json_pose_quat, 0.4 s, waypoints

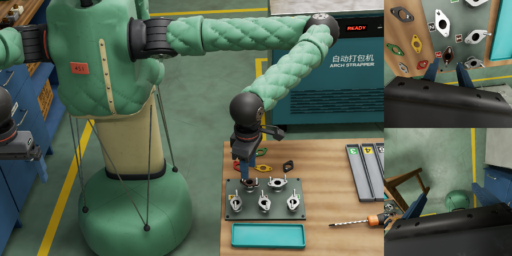R 835 7 1087, 0 0 -100, 0 -100 0, 110. L 598 540 885, 0 0 -100, 93 -37 0, 42. Camera 1693 545 1889, -78 -11 -61, -7 99 -9
{"right": {"position": [0.835, 0.007, 1.087], "rotation": [0.001, 1.000, 0.000, -0.001], "gripper": 0.110}, "left": {"position": [0.598, 0.540, 0.885], "rotation": [0.000, 0.829, 0.559, 0.001], "gripper": 0.042}}

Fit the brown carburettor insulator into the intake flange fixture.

{"left": {"position": [0.598, 0.541, 0.845], "rotation": [0.000, 0.823, 0.568, 0.000]}}
